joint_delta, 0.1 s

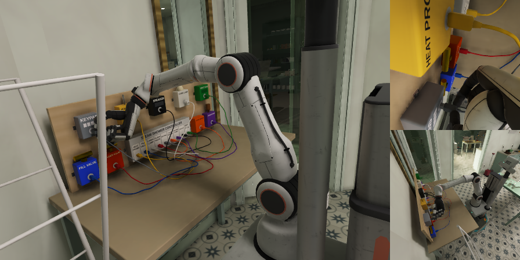R joints 4 15 86 28 80 74, 723 185 233, 43 90 -6, -6 -4 -100, 0, tips 23 51 154, 26 81 157, 9 64 89, -14 61 79, -31 59 72. Torso joints 326. Base. Camera -176 591 485, 65 -70 -30, -75 -65 -10

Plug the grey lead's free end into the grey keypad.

R500500499500500501499t502508497i502491496m500500500r500500500l501500501 B500500500
